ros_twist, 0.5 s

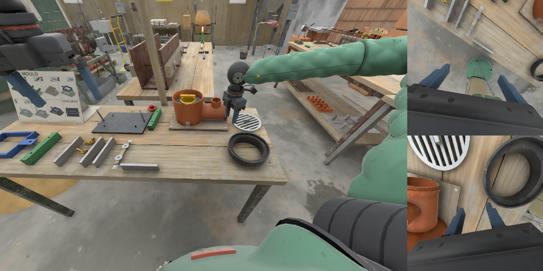R 615 -310 148, 1 1 -100, -99 -17 -1, 48. L 519 198 388, 0 0 -100, 0 -100 0, 110. Camera 139 -25 551, 68 -21 -70, -29 -96 0

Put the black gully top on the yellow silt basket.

right_twist: {linear: {x: -0.071, y: -0.049, z: -0.110}, angular: {x: -0.01, y: -0.01, z: 0.16}}
right_gripper: {position: 0.048}
left_twist: {linear: {x: 0.001, y: 0.000, z: 0.000}, angular: {x: 0.00, y: 0.00, z: 0.00}}
left_gripper: {position: 0.110}
